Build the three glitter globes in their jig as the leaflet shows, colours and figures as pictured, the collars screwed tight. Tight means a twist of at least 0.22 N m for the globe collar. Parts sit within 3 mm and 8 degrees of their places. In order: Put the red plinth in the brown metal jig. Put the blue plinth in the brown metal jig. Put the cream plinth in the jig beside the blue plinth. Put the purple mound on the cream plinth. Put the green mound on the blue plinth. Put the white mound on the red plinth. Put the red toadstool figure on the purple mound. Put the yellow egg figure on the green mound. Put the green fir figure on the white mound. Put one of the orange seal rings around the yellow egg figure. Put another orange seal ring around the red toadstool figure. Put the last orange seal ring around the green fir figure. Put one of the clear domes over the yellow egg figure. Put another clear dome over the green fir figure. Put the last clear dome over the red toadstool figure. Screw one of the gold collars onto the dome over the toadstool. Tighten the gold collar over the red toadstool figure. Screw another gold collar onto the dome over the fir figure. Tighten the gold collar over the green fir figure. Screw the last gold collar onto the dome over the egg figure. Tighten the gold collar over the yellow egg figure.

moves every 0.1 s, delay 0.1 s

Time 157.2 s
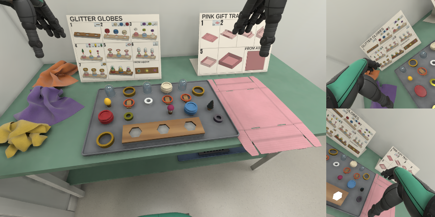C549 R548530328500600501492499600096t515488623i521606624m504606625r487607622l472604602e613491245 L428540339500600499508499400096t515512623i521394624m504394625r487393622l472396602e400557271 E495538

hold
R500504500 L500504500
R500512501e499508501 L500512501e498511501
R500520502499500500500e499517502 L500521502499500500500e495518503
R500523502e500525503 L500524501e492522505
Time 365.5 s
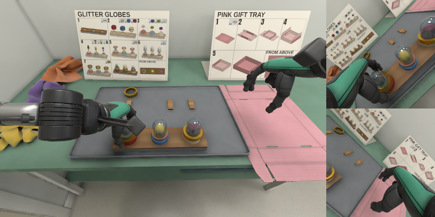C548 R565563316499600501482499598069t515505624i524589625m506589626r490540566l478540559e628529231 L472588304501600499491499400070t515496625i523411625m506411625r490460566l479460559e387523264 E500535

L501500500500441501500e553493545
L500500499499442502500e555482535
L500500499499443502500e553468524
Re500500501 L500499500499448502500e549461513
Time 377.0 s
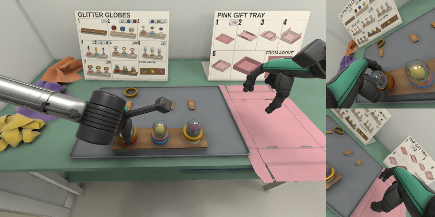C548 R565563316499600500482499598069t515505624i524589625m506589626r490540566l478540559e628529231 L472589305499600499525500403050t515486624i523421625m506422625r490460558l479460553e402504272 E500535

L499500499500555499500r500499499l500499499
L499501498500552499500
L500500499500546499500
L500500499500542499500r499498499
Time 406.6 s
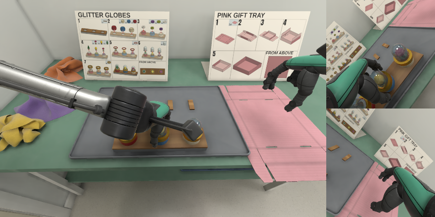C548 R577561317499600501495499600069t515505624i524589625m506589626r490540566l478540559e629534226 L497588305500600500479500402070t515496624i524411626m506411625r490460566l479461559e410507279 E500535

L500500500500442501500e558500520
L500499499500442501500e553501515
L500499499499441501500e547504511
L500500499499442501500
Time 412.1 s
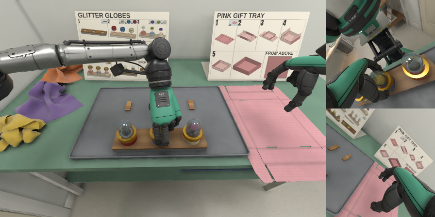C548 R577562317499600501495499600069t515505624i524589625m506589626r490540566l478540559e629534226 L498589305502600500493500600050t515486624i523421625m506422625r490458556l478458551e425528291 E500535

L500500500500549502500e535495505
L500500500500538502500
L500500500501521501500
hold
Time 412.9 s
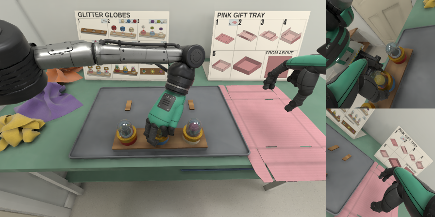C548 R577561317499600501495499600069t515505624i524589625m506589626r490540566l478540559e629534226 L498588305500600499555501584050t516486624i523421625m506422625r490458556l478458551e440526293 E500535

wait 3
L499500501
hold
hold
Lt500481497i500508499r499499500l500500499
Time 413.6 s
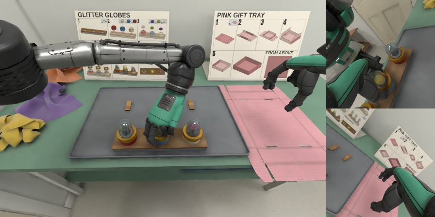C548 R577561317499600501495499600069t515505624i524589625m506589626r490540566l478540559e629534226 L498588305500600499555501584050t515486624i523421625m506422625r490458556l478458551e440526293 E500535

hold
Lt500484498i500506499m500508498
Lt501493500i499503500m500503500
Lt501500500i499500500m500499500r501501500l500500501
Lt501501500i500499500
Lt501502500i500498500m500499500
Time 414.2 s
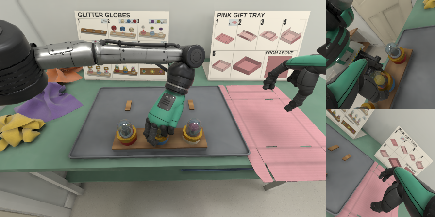C548 R577561317499600501495499600069t515505624i524589625m506589626r490540566l478540559e629534226 L498588305500600499555501584053t515487624i523420625m506420626r490457556l478458551e440526293 E500535

Lt501502500i500498500m500498500
Lt500504500i500496500m500495500
Lt500507500i500493500m500490500r500501502l500500501
Lm500492500r500502506l501502503
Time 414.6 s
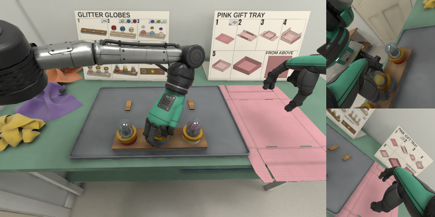C548 R577561317499600501495499600069t515505624i524589625m506589626r490540566l478540559e629534226 L497589305500600499555501584059t515491624i524416625m506417625r491458556l478458551e440526293 E500535

Lm500496500l502503505
L500500500500499500500t500501500l501502505
L500500500500487500500r500500502
L500500500500472500500r500500502l500500503e486502499
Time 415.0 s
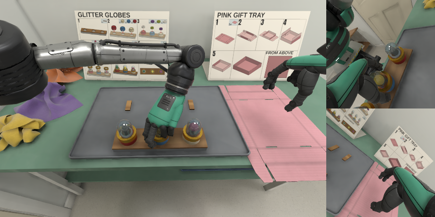C548 R577561317499600501495499600069t515505624i524589625m506589626r490540566l478540559e629534226 L498589305500600499553501585070t515495624i524411625m506411626r491460562l479461557e440526293 E500535

L500499500500457499500
L499499500500448499500r499500502e463501494
L499500499500443499500r499500502l500500501
L499500499500441500500e452498486
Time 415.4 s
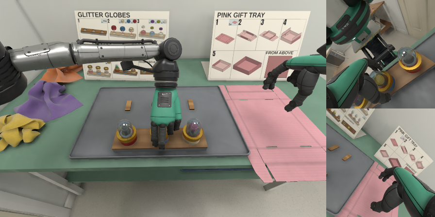C548 R577561316499600501495499600069t515505624i524589625m506589626r490540566l478540559e629534226 L498589305500600500494500600069t515495624i524411625m506411626r490460564l479461559e430527292 E500535

L500499499499441499500
L500499500500442499500e451492477
L499499500500442499500e455486474
L499499500500442499500
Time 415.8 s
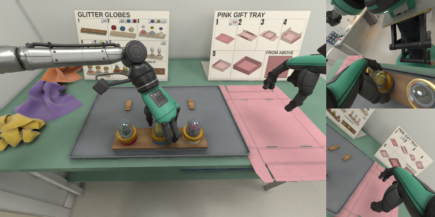C548 R577561317499600501495499600069t515505624i524589625m506589626r490540566l478540559e629534226 L498589305500600501423499564069t515495624i524411625m506411626r490460565l478461560e412526285 E500535

L500499499500446499500e470478475
L501499499500452499500
L501499499501457499500e496459483
L501500499501464499500e507451486
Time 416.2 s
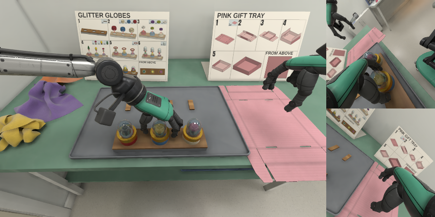C548 R577561317499600501495499600069t515505624i524589625m506589626r490540566l478540559e629534226 L497589305499600500400499497069t515495624i524411625m506411626r490460565l478461560e400517276 E500535

L500499499500469499500
L500500499500472500500e515467493
L500500498500472500500e506489498
L500500498500467500500e495515505
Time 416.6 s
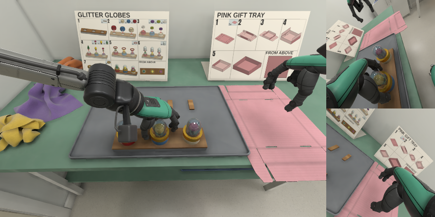C548 R577561317499600501495499600069t515505624i524589625m506589626r490540566l478540559e629534226 L497589305500600501411500455069t515495624i524411625m506411626r490460565l478461560e404500272 E500535

L500499500500461500500r500500501e494529512
L500499502500455500500
L500498502500449500500
L501499501501444500500e542498525
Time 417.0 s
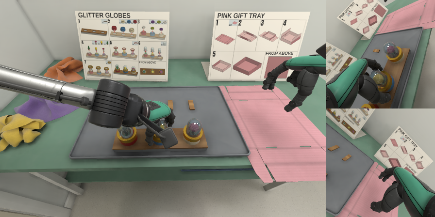C548 R577561317499600501495499600069t515505624i524589625m506589626r490540566l478540559e629534226 L498589305500600500448500415069t515495624i524411625m506411626r490460566l478461560e404507275 E500535

L501500500501442501500
L500500500500441501500e556498523
L500500499499441501500e557499518
L500500500499441501500e552500513
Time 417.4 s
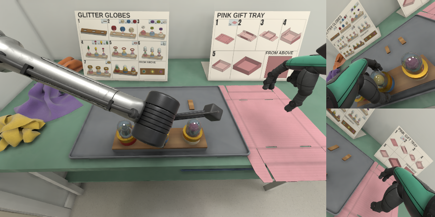C548 R577561316499600501495499600069t515505624i524589625m506589626r490540566l478540559e629534226 L497588305501600500526500403069t515495624i524411625m506411626r490460566l478461560e422507285 E500535

L501499499500442501500
L500500499499444501500
L500500499499450501500e527511506
L499500499498460501500e523499501
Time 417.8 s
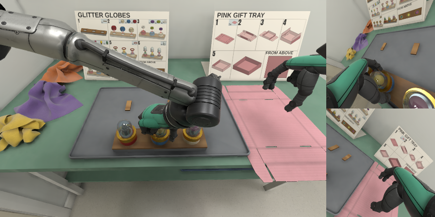C548 R577561317499600501495499600069t515505624i524589625m506589626r490540566l478540559e629534226 L497588305500600501587500450069t515495624i524411625m506411626r490460566l478461560e440510290 E500535

L500500499499477501500
hold
hold
hold
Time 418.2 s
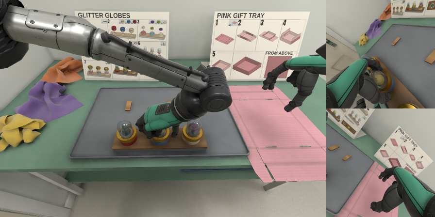C548 R577562317499600501495499600069t515505624i524589625m506589626r490540566l478540559e629534226 L498589305499600500597501477069t515495624i524411625m506411626r490460566l478461560e446510290 E500535

Lt500499500i500501500m501501500
Lt500493500i500507500m501507500
Lt500488500i500512500m500512500
Lt500488500i500512500m500512500
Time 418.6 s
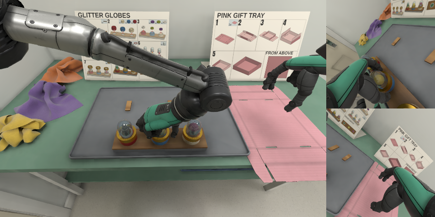C548 R577561317499600501495499600069t515505624i524589625m506589626r490540566l478540559e629534226 L498589305499600500597501476062t515492624i524415625m507415626r490460566l478461560e446510290 E500535

Lt500489500i500510500m500511500
Lt500497500i500501500m500501499
Lt501490499i499504499m500504498r500500497l501499498
Lt501482497i499507499m500507497
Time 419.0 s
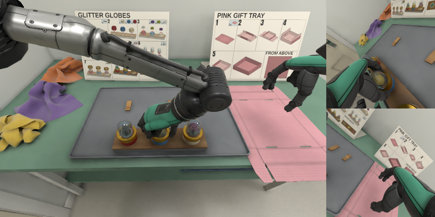C548 R577561317499600501495499600069t515505624i524589625m506589626r490540566l478540559e629534226 L497589305499600500597501476052t515488625i524421626m506420626r490460566l478461560e446510290 E500535

Lt501481497i499509499m500509498r500500497l501500497
L500499500500511500500t501480497i499511499m500511498r500500497l501500497e499495498
L500499500500526500500
L500500499500541500500r500500497l500500498
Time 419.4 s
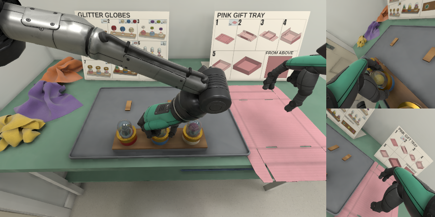C548 R577561317499600501495499600069t515505624i524589625m506589626r490540566l478540559e629534226 L498588305499600500594501467050t516486624i524421625m507421625r490460562l479461556e445509289 E500535

L500500499500550500500r500500497l500500498e474485493
L500500499500555500500
L500500500500557500500r500499497l500499498e459487488
L500500499500557500500
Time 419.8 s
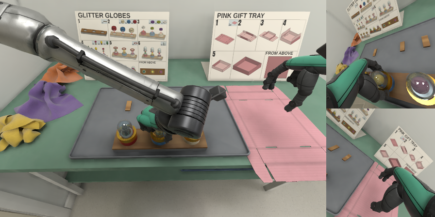C548 R577561317499600501495499600069t515505624i524589625m506589626r490540566l478540559e629534226 L498589305499600500550500414050t516486625i524421626m507421625r490460559l479460554e436504287 E500535

L500500499500556500500e449496483
L499500499500556499500r500499499l500499498
L499500499500556499500e449505477
L499500499500553500500
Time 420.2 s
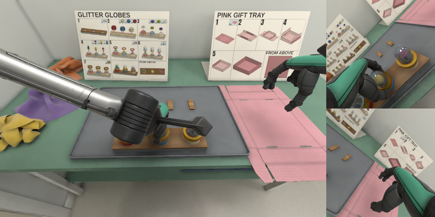C548 R577561317499600501495499600069t515505624i524589625m506589626r490540566l478540559e629534226 L497589305499600500474500404050t516486625i524421626m506421625r490459557l478459552e416502280 E500535

L500500499500548500500t500481497r500499499e474497481
L500501499499543500500e489488485
L499500499499537499500
L499500500499531499500e496502497
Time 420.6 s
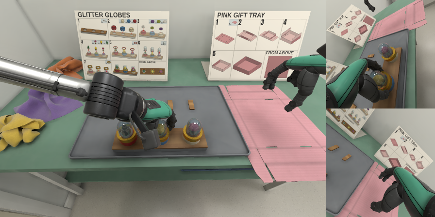C548 R577561316499600501495499600069t515505624i524589625m506589626r490540566l478540559e629534226 L497589305499600501420500440050t515486624i524421626m506421625r490458556l478459551e405501272 E500535

L500500501500528500500e487524504
L500500501500529500500
L499500501500533500500
L499500501500537500500
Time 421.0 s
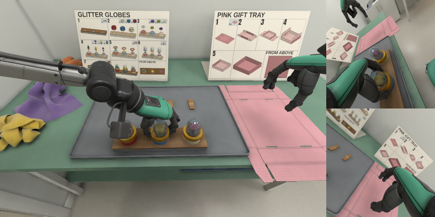C548 R577561316499600501495499600069t515505624i524589625m506589626r490540566l478540559e629534226 L498589305500600501403500477050t515486624i524422626m507421625r490458556l478459551e401507273 E500535

L499500501500541500500
L499500501500548500500
L499500500500554500500e528523524
L500500501500557500500
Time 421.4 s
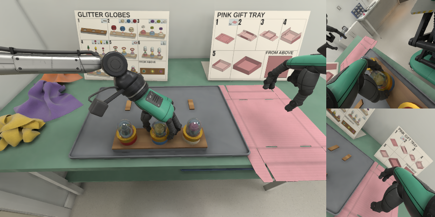C548 R577561316499600501495499600069t515505624i524589625m506589626r490540566l478540559e629534226 L497589305501600500407500537050t515486624i524422626m507421625r490458556l478459551e401522278 E500535

L500500501500558501500e544510525
L500501500500558501500
L500500501501554501500e547503519
L500500501501544501500
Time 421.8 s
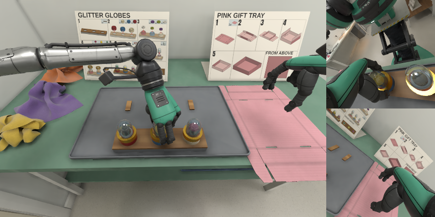C548 R577561317499600501495499600069t515505624i524589625m506589626r490540566l478540559e629534226 L497589305502600499462501592050t516487625i524422626m507421625r490458556l478459551e417528288 E500535

L500500501501535501500
L500500500501530501500e526497506
L500500500501529502500
L500500501501529502500t496480497m500509498r499499499
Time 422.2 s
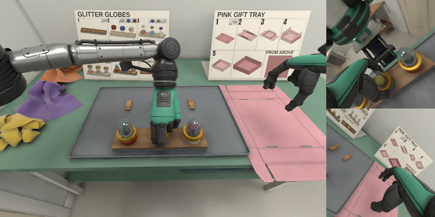C548 R577561316499600501495499600069t515505624i524589625m506589626r490540566l478540559e629534226 L498588305502600499509501600050t519487625i523421626m506422625r490458556l478459551e430528292 E500535

L500500501501529501500
L500500501501529500500t492481496e517496501
L499500500500526500500
L500500500500516501500t488481496i500511498
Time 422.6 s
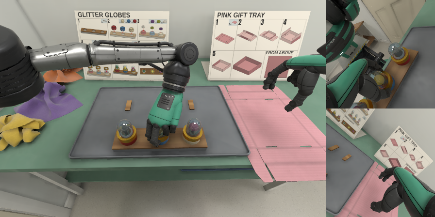C548 R577561317499600501495499600069t515505624i524589625m506589626r490540566l478540559e629534226 L498589305501600499546500589049t522485625i523421626m505422625r489457556l478459551e437528293 E500535

hold
Lt486481496m502509498
hold
Lt493484498i501510499m501508498
Lt494492499i500504499m501504499
Lt499500500i499500500m499500500
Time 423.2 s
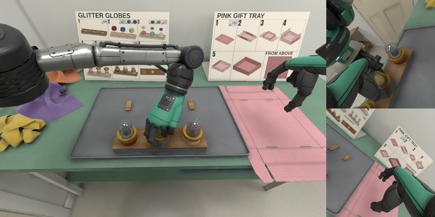C548 R577562317499600501495499600069t515505624i524589625m506589626r490540566l478540559e629534226 L497589305500600499553501585049t523486624i523421625m505422625r489457556l478459551e440527293 E500535

Lt499501500i499499500m500499500
Lt499502500i500499500m500498500
Lt499502500i500498500m501498500
Lt499504500i500497500m500496500
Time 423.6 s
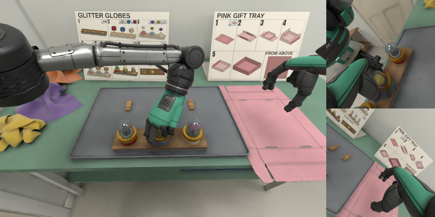C548 R577562317499600501495499600069t515505624i524589625m506589626r490540566l478540559e629534226 L498589305500600499554501584054t523488624i523419625m505420625r489457556l478459551e440527293 E500535

Lt496508500i500491500m501491500r500502504l500501504
Lt494507500i501493500m501493500r500501504l500501503
Lt494504500i501496500r500502507l501502506
Lt496501500l501501503
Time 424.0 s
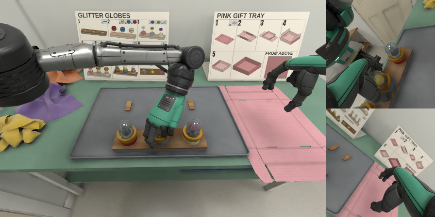C548 R577562317499600501495499600069t515505624i524589625m506589626r490540566l478540559e629534226 L498589305500600499554501584069t519495624i523411625m506412626r490459559l478460554e440527293 E500535

L498492500500497500500r500500504
L496483500500492500500t498500500r500500502l500500502
L492475501500480500500r500500502e482488497
L487474502500467500500e469488494
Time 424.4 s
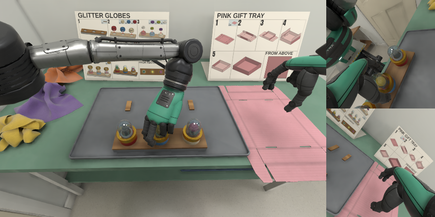C548 R577562317499600501495499600069t515505624i524589625m506589626r490540566l478540559e629534226 L496585305500600499548501588070t515496624i524411625m506412625r490459564l478461557e438526293 E500535

L482475503500458500500r500500502l501500502e459491491
R499499500 L478479503500454499500e452493487
L476483503500454499500e449493482
L475486502500454500500e448494477
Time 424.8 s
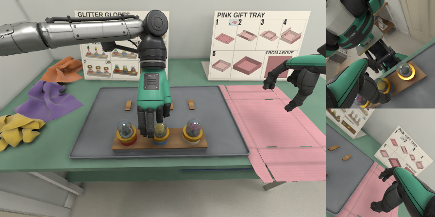C548 R577561317499600501495499600069t515505624i524589625m506589626r490540566l478540559e629534226 L489575306500600500491500600070t515496624i524411625m506412625r490460566l479461559e423522289 E500535

L474488503499454500500e448496472
L473489503499454500500e449496467
L472491503500454499500e450499462
L472491503500454500500e453500458
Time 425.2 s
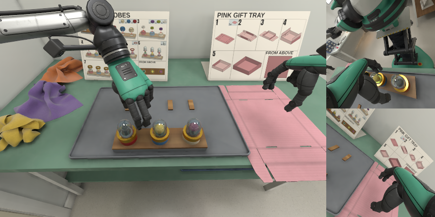C548 R577561317499600501495499600069t515505624i524589625m506589626r490540566l478540559e629534226 L479571307500600500433500574070t515496624i524411625m506412625r490459566l479461560e403520279 E500535

L472492503500454500500e459501457
L473492503500455500500e464502456
L473493503500455500500e468504453
L472493503500454500500e473506454
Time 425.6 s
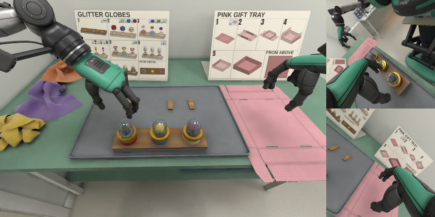C548 R577561317499600501495499600069t515505624i524589625m506589626r490540566l478540559e629534226 L467568309500600500402500519070t515496624i524411625m506412625r490459566l479461560e386520261 E500535

L472493503500454500500e477510456
L472492503500454499500e483511459
L473492503500454500500
L473493503500454500500
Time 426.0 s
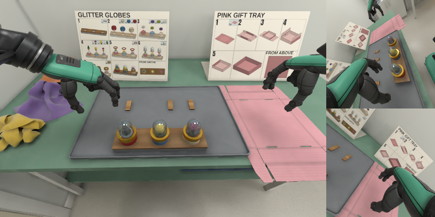C548 R577561317499600501495499600069t515505624i524589625m506589626r490540566l478540559e629534226 L456565310500600500411500455070t515496624i524411625m506412625r490459566l479461560e376523243 E500535

L471493504500454500500
L467493505500455500500
L462494505499458500500
L457496505499463501500
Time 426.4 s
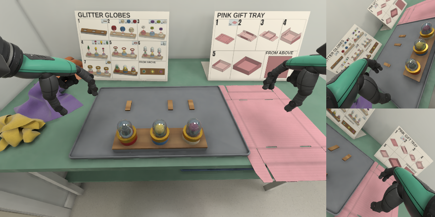C548 R577561317499600501495499600069t515505624i524589625m506589626r490540566l478540559e629534226 L443562312501600500454500411070t515496624i524411625m506412625r490459566l479461560e373529232 E500535

L462502505500474501500
L473509504500486501500
L486510502499495501500
hold
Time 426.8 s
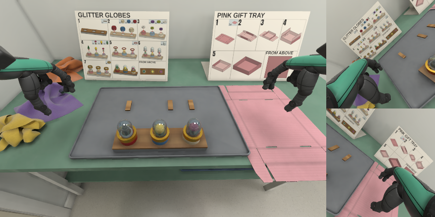C548 R577561317499600501495499600069t515505624i524589625m506589626r490540566l478540559e629534226 L430564314501600500485500401070t515496624i524411625m506412625r490459566l479461560e372533226 E500535

L499501500
hold
hold
hold
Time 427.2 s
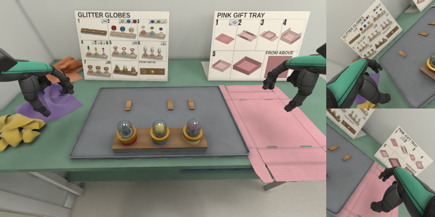C548 R577561317499600501495499600069t515505624i524589625m506589626r490540566l478540559e629534226 L429564314500600500485500401070t515496624i524411625m506412625r490459566l479461560e372533225 E500535

hold
hold
hold
hold
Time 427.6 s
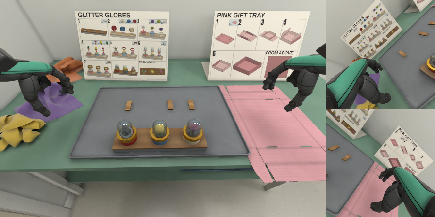C548 R577561317499600501495499600069t515505624i524589625m506589626r490540566l478540559e629534226 L429564314500600500485500401070t515496624i524411625m506412625r490459566l479461560e372533225 E500535

done
